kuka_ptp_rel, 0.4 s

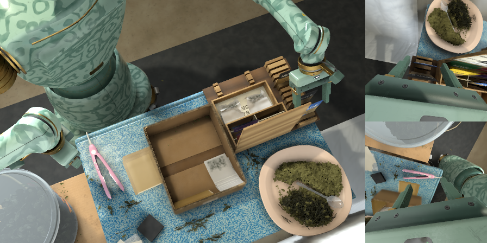R joints 120 64 -78 135 -114 129 -67, 394 -252 214, -6 0 -100, -100 -8 6, 72. L joints 92 44 -61 67 98 -81 18, 753 332 119, 48 -21 -85, -41 -91 -1, 79. Torso joints 139. Base. Camera 795 -219 1147, -25 23 -94, 72 69 -2

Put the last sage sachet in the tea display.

L: PTP_REL {A1 4.70, A2 -0.17, A3 0.53, A4 -0.04, A5 3.34, A6 -6.20, A7 2.90}
L: GRIP(76.6)
